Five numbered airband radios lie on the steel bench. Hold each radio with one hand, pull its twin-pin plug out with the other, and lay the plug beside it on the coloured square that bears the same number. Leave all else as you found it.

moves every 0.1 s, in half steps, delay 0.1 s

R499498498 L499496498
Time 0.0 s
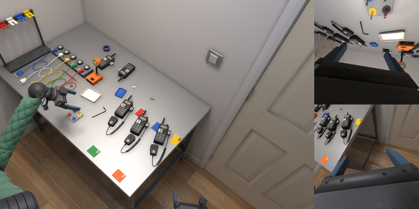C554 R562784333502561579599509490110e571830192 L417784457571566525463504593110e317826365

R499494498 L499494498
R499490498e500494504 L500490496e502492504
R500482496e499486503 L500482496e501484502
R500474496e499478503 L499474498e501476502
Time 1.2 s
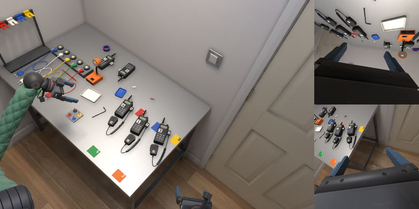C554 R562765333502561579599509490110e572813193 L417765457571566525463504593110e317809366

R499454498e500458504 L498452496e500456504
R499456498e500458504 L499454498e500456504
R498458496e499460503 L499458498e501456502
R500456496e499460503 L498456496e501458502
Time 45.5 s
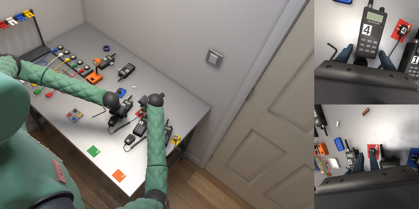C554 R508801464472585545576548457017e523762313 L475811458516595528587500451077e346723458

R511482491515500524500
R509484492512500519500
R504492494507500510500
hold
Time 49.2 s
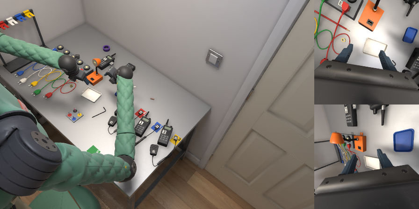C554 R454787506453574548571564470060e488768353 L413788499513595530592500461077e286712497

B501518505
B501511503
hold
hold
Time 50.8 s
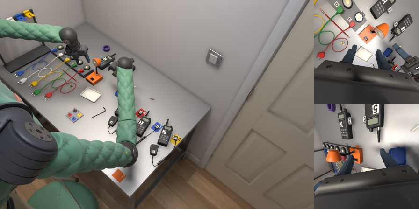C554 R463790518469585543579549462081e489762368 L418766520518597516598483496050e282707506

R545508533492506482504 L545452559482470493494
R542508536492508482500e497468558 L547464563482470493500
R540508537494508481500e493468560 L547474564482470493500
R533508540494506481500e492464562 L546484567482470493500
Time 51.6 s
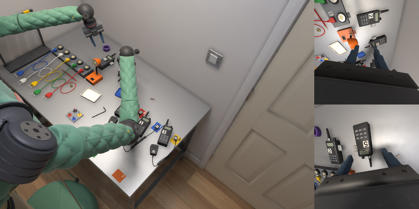C554 R479796537497594535584521450085e490749389 L439758549525597497587480545044e304716512

R515504546495506483500e497430580 L537552550481470497500
R509502542495504485500e489432576 L529564537481472497500
R507500536495504485500e483436571 L519574524482472499500
R505500531496504486500e474444566 L512580512480470500500
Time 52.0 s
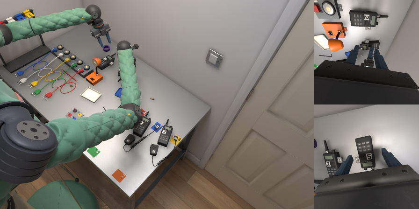C554 R482798547511595531584508446085e491736402 L446771560528595487574487566044e316723511

R501498523498504490500e470454557 L507578506481472502500
R501496517499504494500e470462548 L504568500486478502500
R500498511500502496500e474468540 L502552495489484500500
R502498506498500496500e478470536 L500532496493488499500
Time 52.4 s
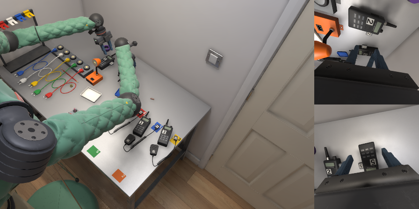C554 R483799553518594529582501443085e489727411 L448787561530593480561498579044e322730507

R499496503499500498500e479478531 L501514497496492500500
Re478484525 L500504496
hold
hold
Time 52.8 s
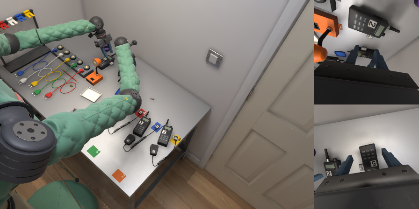C554 R483799554520594528582500443085e489724413 L448791561531593478557500582044e323733506

L499498498
hold
hold
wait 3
R501514497500500500494
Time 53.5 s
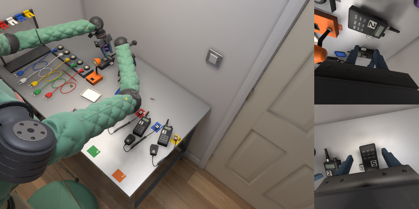C554 R483799554520594528582500443085e489724413 L448791561531593478557500582044e323733506

R504534500500500500491
R505548502e456486534
R507550501e455480537
R507538501
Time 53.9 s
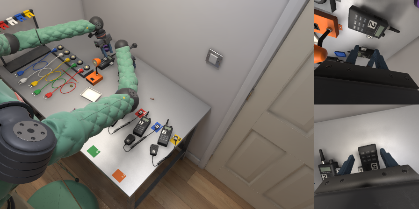C554 R483806555519594528582500443076e486724416 L448791561531593478557500582044e323733506

R502526499
R500508496
R499500494
hold
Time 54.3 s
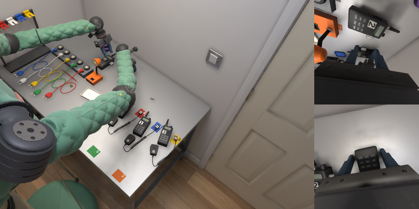C554 R484813555520594528582500443076e483723418 L448791561531593478557500582044e323733506

R500496496500498500471
hold
hold
hold
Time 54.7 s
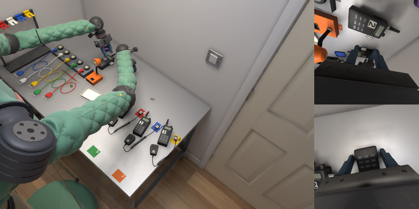C554 R484813555519594528583500444075e483723418 L448791561531593478557500582044e323733506

hold
hold
R500494496 L500496496
R500490496504500505500 L508496492
R500486496507500510500 L517496484
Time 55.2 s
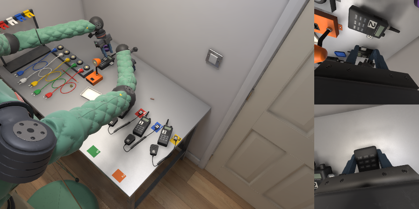C554 R484813555519594528583500444058e483723418 L448791561531593478557500582044e323733506

R501484497512500519500 L532498473
R499480498519500524500 L544498466e547518493
R498478496522502530500 L551498461e553520492
R499478498522500532500 L551498461e551516493
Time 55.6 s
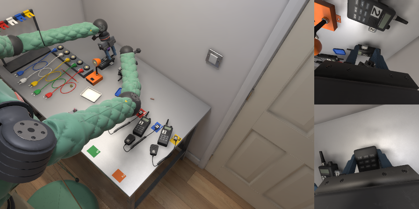C554 R484811555506592538581518444058e489727411 L456792556531593478557500582044e327735505

R499478498522500532500 L546498465e550514494
R499478498522500532500 L536498472503498501500
R497478497522500532500 L525500478
R499478498522498532500 L519500483500500500500
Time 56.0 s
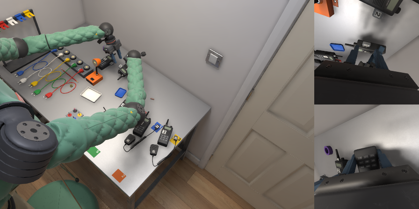C554 R484807556485584553573545449058e494733402 L465792549531593480556500583044e333738503

R498482496518498527500 L512498488
R500484496513500520500 L508496492
R500488496507500512500
hold
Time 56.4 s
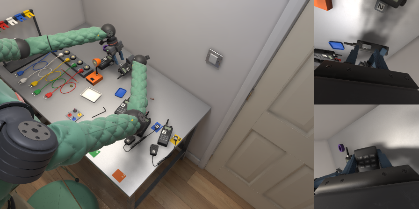C554 R484805556470572562564564456058e495739396 L468792547531593479556500583044e336738503

hold
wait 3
L498496496
hold
hold
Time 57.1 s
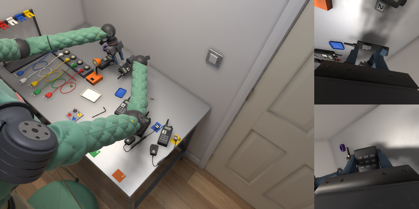C554 R484805556470572562563564457058e495739396 L467792547531593479556500583044e336738503

hold
L504508494
L508518492
L509522492
L508516492
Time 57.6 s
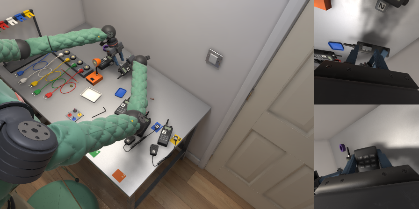C554 R484805556470572562563564457058e495739396 L468795546531593479557500582044e337739503

L504508494
hold
hold
L498496496500500500471
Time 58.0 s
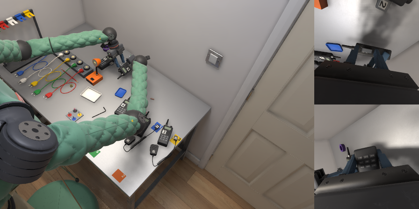C554 R484805556470572562563564457058e495739396 L469797546531593479556500583044e338740502

hold
hold
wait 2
L497492499
L493488503499502503500
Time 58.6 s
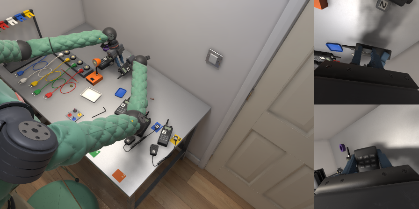C554 R484805556469572562563564457058e495739396 L469797546531593479556500583027e338740502

L489484505500504504500
L485482506500504504500
L484480509500504504500
L482478510
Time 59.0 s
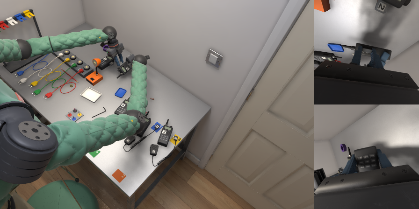C554 R483804556469572562562565456058e494739396 L468796547529593478558502582027e338739503

L482478510
L487482506
L494488501501500502500
hold
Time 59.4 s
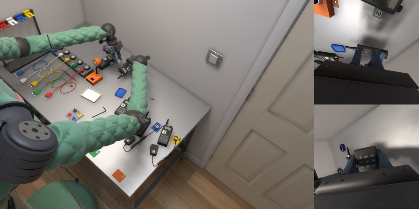C554 R484805556470572562563564457058e495739396 L465793549527594477559503581027e336737504

hold
hold
R500498496494500492500 L498490479504500500500
R498502496488500483500 L493482459509500500500
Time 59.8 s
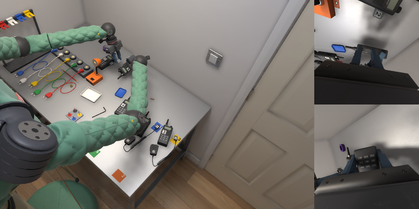C554 R484805556470572562563564457058e495739396 L465793549526594478559503581027e336736505

R497504497483500477500 L487474434513498501500e475512487
R498506496482500473500 L483472416515496500500e467514484
R498506496481500471500 L483480401518496501500e466516482
R500506496479502472500 L483490394518498501500e472518480
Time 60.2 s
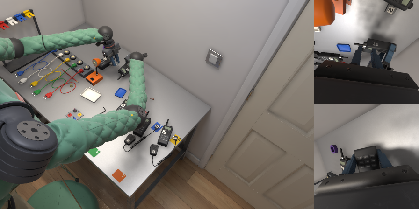C554 R484807556482582554573548451058e495734401 L462788536526596487557495582027e327738502

R500506496479502472500 L483496396516498502500
R500504496479500472500 L485498395513498501500
R500506496479500472500 L484500393513498499500
R502504495480500474500 L483500394511498500500
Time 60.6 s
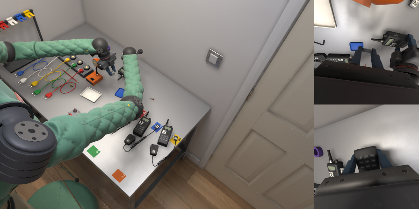C554 R484810556502591541580523445058e491728409 L458787514526597500556485582027e319741498

R499502494483500477500 L482498392508498499500
R499500494488500481500 L484498392507500497500e490528467
R499504494492500491500 L484498393506500498500e491530465
R500506496497500497520 L485498389501500497500e492530466
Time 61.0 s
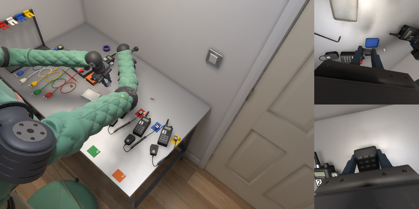C554 R484812555518594530582502443058e485723417 L454788491528596507555478581027e314746492

R500504496 L485500389498500496500
L484500387498500494500
L484498392495500493500
R498492496 L485500389491502493500
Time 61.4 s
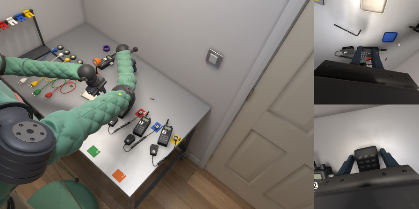C554 R484813555519594528582500443078e482723418 L451788467531595507554477581027e311752484

R498476496 L486498386488502492500
R501458493 L486498386487502490500
R511434480 L485500384484502489500e479528450
R522420464 L485504384483504490500e477526447
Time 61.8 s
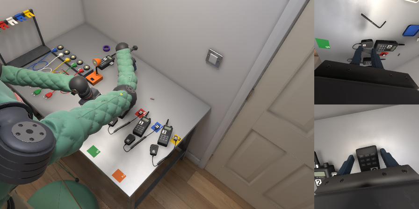C554 R484807555519594528583500444078e489721415 L447788441538593498553480582027e307760472

R536428441 L486514386480504489500e473522448
R545446422 L485526391477504488500
R551466411 L486544397476504489500
R551474411e568516425 L488558407476504489500
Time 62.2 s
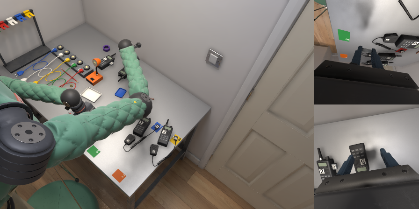C554 R491795544520594528582500443078e504721405 L444791420544589485554488583027e302764463

R551480411 L489568424477504488500
R550482413 L492570440479504487500
R540486431 L494560457484502489500
R527492451 L496546471491500493500
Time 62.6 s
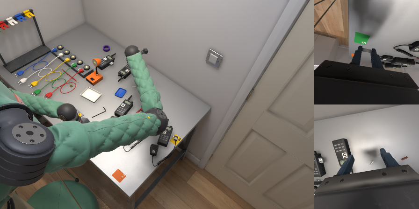C554 R501790525520594529583500443078e520724387 L442805403550581469556497583027e293765453

R513496475 L497528482495500498500
L498514490498500501515
L500506496
hold
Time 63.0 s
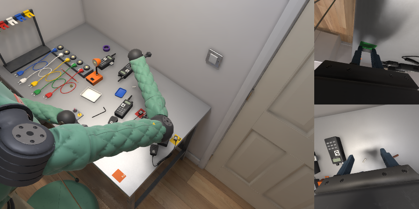C554 R505790519519594528582500443078e524724381 L441813399552578465556500583042e291766450

L499498498
hold
hold
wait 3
L502500499
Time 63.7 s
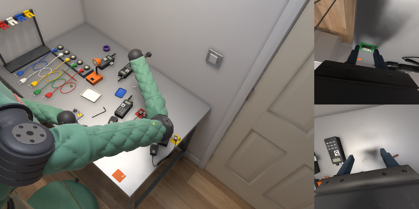C554 R505790519519594528582500443078e524724381 L441813399552578465556500583042e291766450

hold
hold
hold
R497496499500496500500 L500484511
R493496503500492500495 L499468527500500500503
